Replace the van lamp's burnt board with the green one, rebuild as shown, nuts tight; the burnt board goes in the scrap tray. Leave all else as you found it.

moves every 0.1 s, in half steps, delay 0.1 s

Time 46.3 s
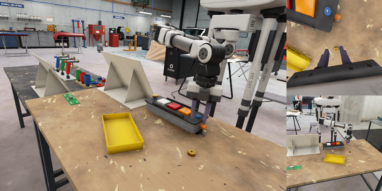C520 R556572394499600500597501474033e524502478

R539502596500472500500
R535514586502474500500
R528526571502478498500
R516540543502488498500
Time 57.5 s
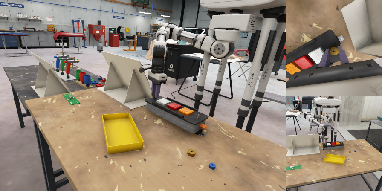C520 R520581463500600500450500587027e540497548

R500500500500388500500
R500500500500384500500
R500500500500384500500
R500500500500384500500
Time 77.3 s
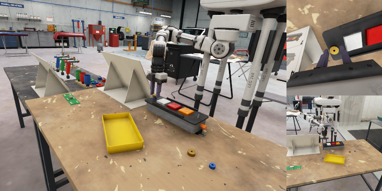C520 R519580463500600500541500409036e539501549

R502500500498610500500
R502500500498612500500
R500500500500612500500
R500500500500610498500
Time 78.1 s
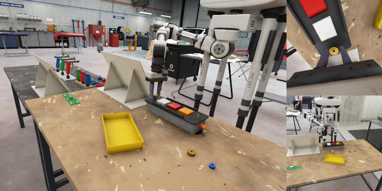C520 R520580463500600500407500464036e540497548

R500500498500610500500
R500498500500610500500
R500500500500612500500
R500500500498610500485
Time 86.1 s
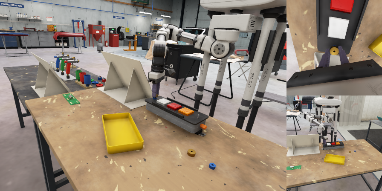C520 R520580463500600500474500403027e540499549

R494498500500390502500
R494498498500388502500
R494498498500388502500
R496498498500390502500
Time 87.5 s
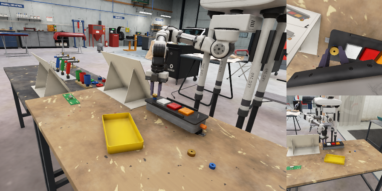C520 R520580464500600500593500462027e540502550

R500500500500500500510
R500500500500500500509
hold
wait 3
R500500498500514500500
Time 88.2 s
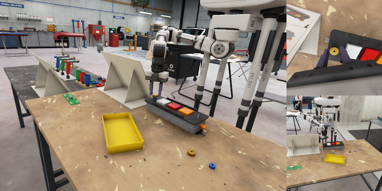C520 R520580464500600500592500462036e540502550

R498500498500556500500
R498498498498592500500
R498498498498608500500
R500500498500610500500
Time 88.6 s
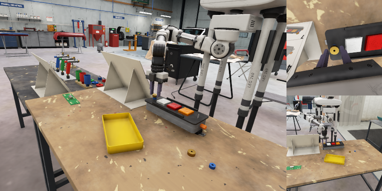C520 R520579463500600500558500418036e540500550

R500500498500612500500
R500500500500612500500
R500500502500610500500
R500500500500610500500
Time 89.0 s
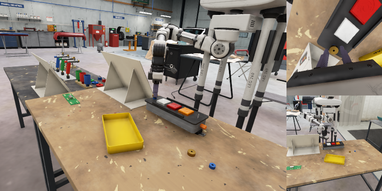C520 R520579463500600500480500402036e540498549

R500500500498612500500
R500500500498612500500
R500500500500610500500
R500500498500610500500e498494494
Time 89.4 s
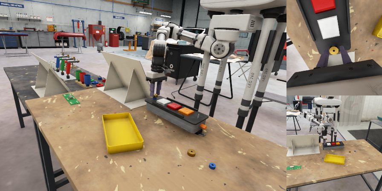C520 R520579463500600500415500447036e540495548

R500500500500612500500
R500500500498612500500
R500500500498610500500
R500500500500610500500
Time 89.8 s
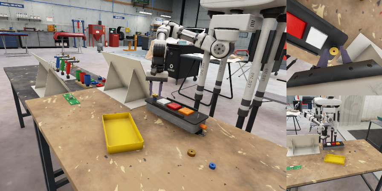C520 R520580463500600500403500526036e540493547

R500500500500610500500
R500500500500598500485
R500500500500558500500
hold
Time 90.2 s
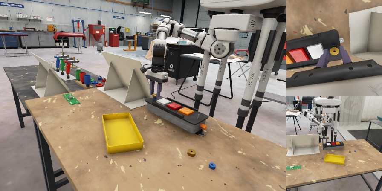C520 R520580463500600500439499579036e540490546

hold
hold
hold
hold
hold
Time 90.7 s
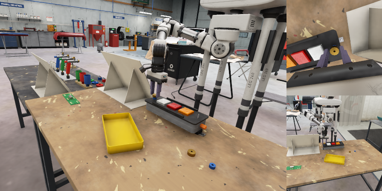C520 R520580463500600500439499579028e540490546

hold
hold
R500500500500488500493
R500500500500446500504
R500500500500408500500
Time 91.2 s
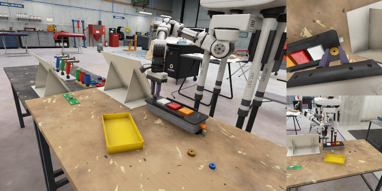C520 R520580463500600500433499574027e540491546

R500500500500392500500
R500498502500390500500
R500498502500388500500
R498498502500388500500
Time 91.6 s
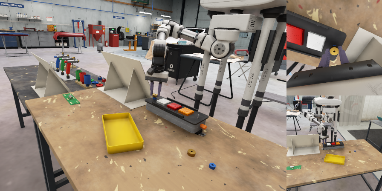C520 R520580463500600500400500506027e540494548

R498498502502390500500
R498498502502390502500
R496498500500388502500
R496498500500388500500
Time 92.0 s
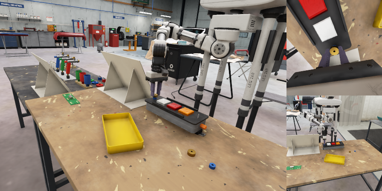C520 R520579463500600500428500431027e540496548

R496498500500390502500
R496498500500390502500e500516506
R494498500500388502500
R494498498500388502500
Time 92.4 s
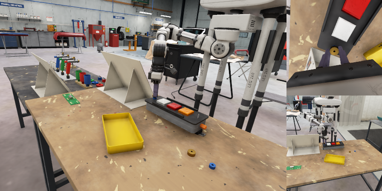C520 R520579463501600500500500400027e540500549

R494498498500390502500
R494498498500390502500
R496498498500388502500
R496496498500402502500
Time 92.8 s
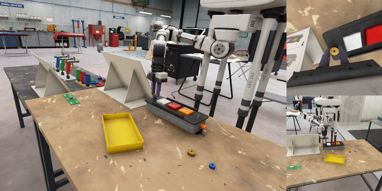C520 R520579464501600500573500432027e540501550

R496494496498444502500
R498494496
hold
R498498496500500500500
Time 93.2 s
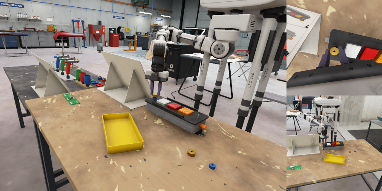C520 R520579464500600500592500461027e540501550

hold
hold
R498480496
R498460492
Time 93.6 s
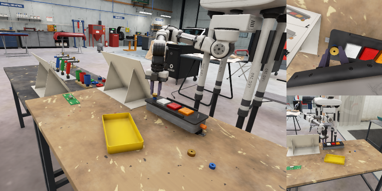C520 R520578464501600501592500462027e540500550

R501452472498504502500
R503456446500506500500
R506472418500510500500
R507490400500512500500
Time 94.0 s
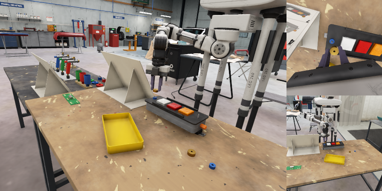C520 R520569455500600500591500459027e535496541

R508498391500512500500
R508500391500512500500
R508500391498512500500
R506500392498512500500
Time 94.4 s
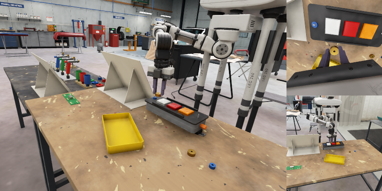C520 R522569433500600501587500451027e526497519

R506500392500512500500
R508500391500512500500
R508500391498512500500
R506504392498512500500
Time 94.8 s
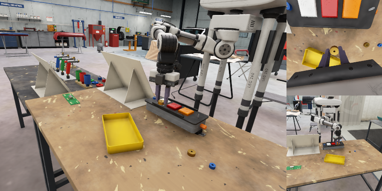C520 R523569409500600501582500443027e523498496

R506516396498514502500
R507534403498514502500
R504562422
R501584444500504500500
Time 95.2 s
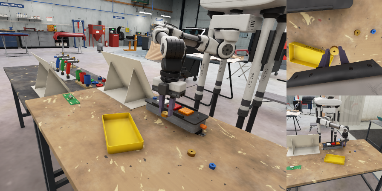C520 R525574388500600500576500435027e525504476

R500596470
R499594490
R500576500
R500554502
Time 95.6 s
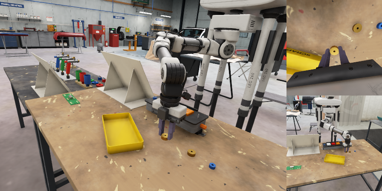C520 R525593382500600501576500435027e525514470

R498536500
R500524502
R500510500
R500502500
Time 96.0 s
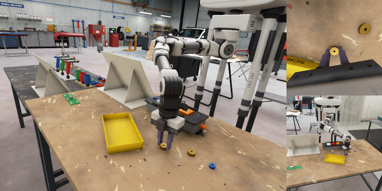C520 R525600382500600500576500435028e526517470

hold
hold
R500502500500500500515
hold
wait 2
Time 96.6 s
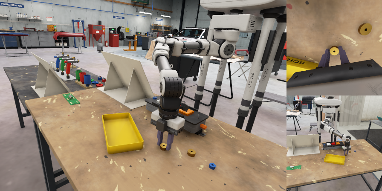C520 R525600382500600500576500435042e526517470

hold
hold
R500490500
R500472500
R500448500
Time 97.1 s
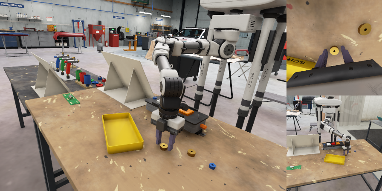C520 R525598382500600500576500435042e526516470

R500424502
R499408512
R499404528
R497420552500496500491
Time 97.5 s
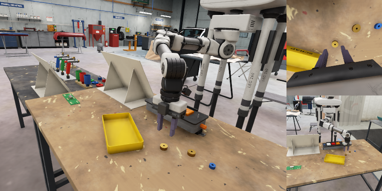C520 R525580385500600500576500435042e525506475

R494444576500490500500
R493468595500486500500
R493486602500486500500
R494498606502486498500
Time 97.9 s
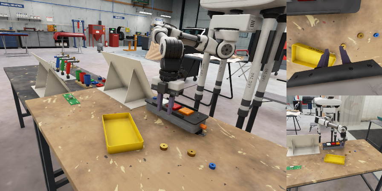C520 R523571404499600499581500441033e523500494

R494502606502488498500
R494502606502488500500
R494500606500488500500
R494500604500488500500
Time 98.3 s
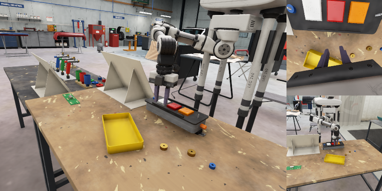C520 R522571426499600500586500449033e525498516

R494502604502488498500
R494502604502488498500
R494500606502488500500
R495506602500488500500
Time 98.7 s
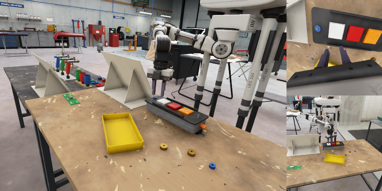C520 R521571449500600500590500457033e533497537

R495518594500490500500
R496534570502492500500
R498546534
R499546510
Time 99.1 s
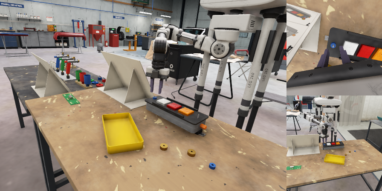C520 R520578463500600500593500462033e540500550

R500534500
R500520500
hold
R500502500
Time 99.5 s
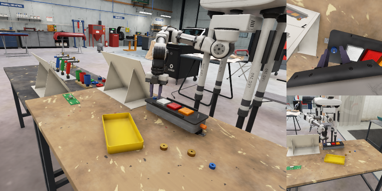C520 R520583464500600500593500462033e539503549

R500500500500500500480
hold
hold
hold
hold
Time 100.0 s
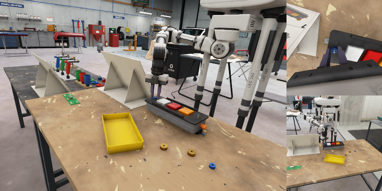C520 R520583464500600500593500462018e539503549

hold
R500500498500500500495
hold
R500500500
hold
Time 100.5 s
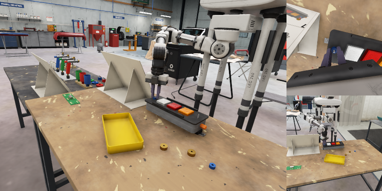C520 R520583463500600500593500462018e539503549

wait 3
R500502500
hold
hold
R500484500
R500462500
R500444494
R503440484500504500500
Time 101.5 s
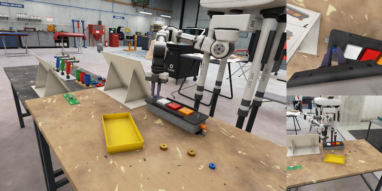C520 R520578463500600500593500462018e540499549

R507456452500520500500
R512478417500536500500
R513494397500544500500
R514498391498546498500
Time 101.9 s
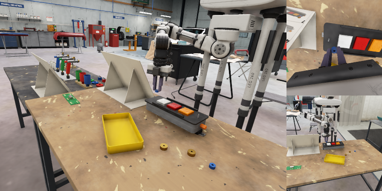C520 R522570451500600501584501446018e533495536

R516500389498546500500
R516500389498544500500
R516500389500544500500
R516500389500546500500
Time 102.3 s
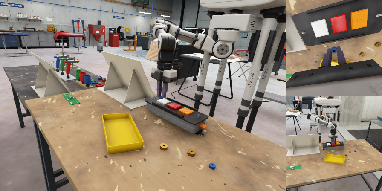C520 R525570427500600500562500422018e525495513

R516500389498546500500
R514500391498544500500
R514500391498544500500
R516502391500546500500
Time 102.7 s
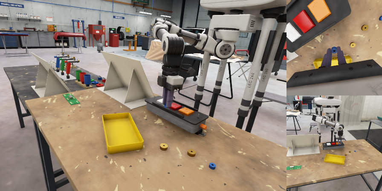C520 R528570404500600501533500406018e524496490

R516502389500546502500
R514502389498546502500
R514514393498552502500
R513530399498556500500
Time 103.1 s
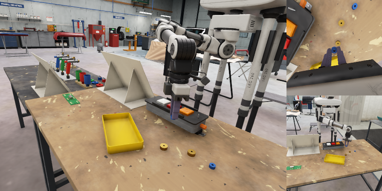C520 R531570380500600501499501400018e528498467

R510560417498538500500
R507584440
R502598468
R499598488
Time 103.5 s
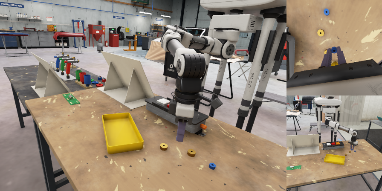C520 R534584364500600500477501403018e534509452

R498580498
R500558500500500500500
R500536500
R500524502
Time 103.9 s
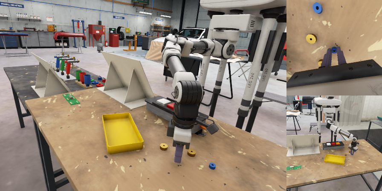C520 R534599364500600500477500403018e534516451

R498514502
hold
hold
R500502498500500500500
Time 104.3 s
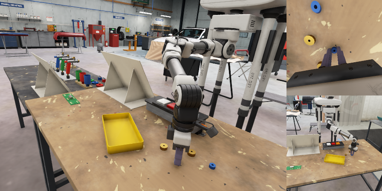C520 R534600363500600500477500403018e534516451

hold
hold
hold
R500502502500500500515
hold
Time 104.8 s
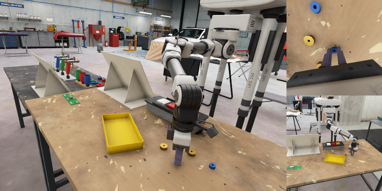C520 R534600363500600500477500403018e534516451

hold
hold
hold
hold
hold
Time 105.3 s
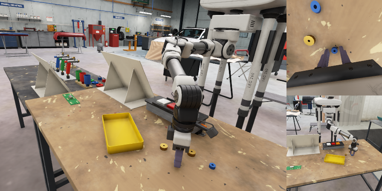C520 R534600363500600500477500403033e534516451

R498490500
R498476502
R500448502
R500420504
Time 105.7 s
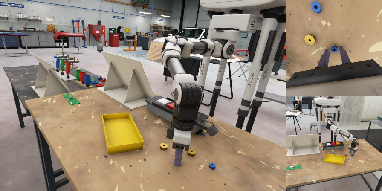C520 R534597364500600500477500403033e534513452

R499404514
R498404532502500500489
R499422548502508500500
R497450562500518500500
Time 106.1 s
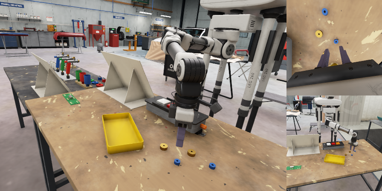C520 R533577368500600500476500403033e531502459

R498474578500526500500
R497488594500530500500
R497496602500530498500
R496500606502530498500
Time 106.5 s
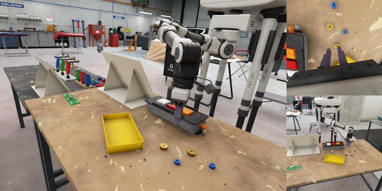C520 R533572386499600499458499409022e526495478

R496502608502530500500
R496500608500528500500
R498500608500528498500
R498500606502528498500
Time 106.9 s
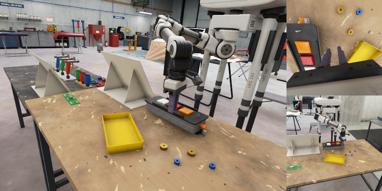C520 R532572409499600499440499420022e525490499

R497510598502526500500e505510596
R496522582500524500500e504524584
R497538554500516500500e503522550
R497548526e497522516
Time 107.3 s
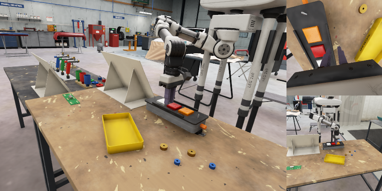C520 R532575428500600499426499433022e527492516

R500546506
R500534500
R500518500
hold
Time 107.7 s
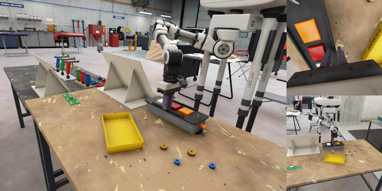C520 R532583430500600500425500433022e525496516

R500502500
R500500500500500500478
hold
hold
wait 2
